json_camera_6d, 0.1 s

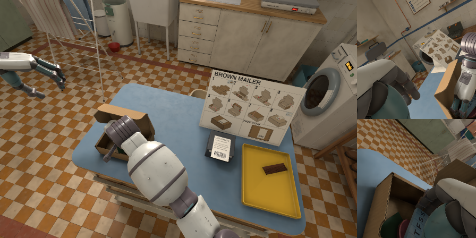R -251 90 761, 12 43 90, -77 -53 36, 105, tips 21 -7 153, 30 119 154, 6 119 154. L -451 -105 575, 24 51 83, -86 51 -7, 56, tips 21 -20 153, 30 -96 155, 6 -97 155. Base. Camera 730, 5 -61 -79
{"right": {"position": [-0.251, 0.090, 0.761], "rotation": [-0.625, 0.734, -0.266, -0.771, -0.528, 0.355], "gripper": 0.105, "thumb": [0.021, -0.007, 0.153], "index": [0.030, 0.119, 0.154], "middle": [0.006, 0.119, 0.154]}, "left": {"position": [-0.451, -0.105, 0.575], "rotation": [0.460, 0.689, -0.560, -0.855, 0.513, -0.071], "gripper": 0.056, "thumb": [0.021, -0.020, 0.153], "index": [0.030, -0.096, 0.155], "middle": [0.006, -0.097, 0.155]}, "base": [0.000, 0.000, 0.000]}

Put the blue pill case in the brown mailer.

{"right": {"position": [-0.252, 0.099, 0.776], "rotation": [-0.626, 0.724, -0.290, -0.771, -0.522, 0.363], "gripper": 0.090, "thumb": [0.022, 0.006, 0.156], "index": [0.030, 0.110, 0.156], "middle": [0.006, 0.114, 0.154]}, "left": {"position": [-0.451, -0.105, 0.575], "rotation": [0.460, 0.689, -0.560, -0.855, 0.513, -0.070], "gripper": 0.057, "thumb": [0.021, -0.019, 0.153], "index": [0.030, -0.096, 0.155], "middle": [0.006, -0.097, 0.155]}, "base": [0.000, 0.000, 0.000]}
